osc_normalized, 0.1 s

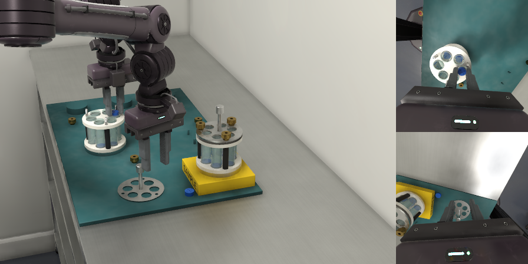R 450 -334 132, -1 0 -100, -94 -34 1, 35. L 434 -6 110, 0 0 -100, 99 16 0, 19. Base. Camera 173 -1420 748, 29 85 -44, 95 -32 0

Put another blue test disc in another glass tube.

[0.000, 0.000, 0.000, 0.000, 0.000, 0.000, 0.36, 0.000, 0.000, 0.000, 0.000, 0.000, 0.000, 0.47, 0.000, 0.000, 0.000]
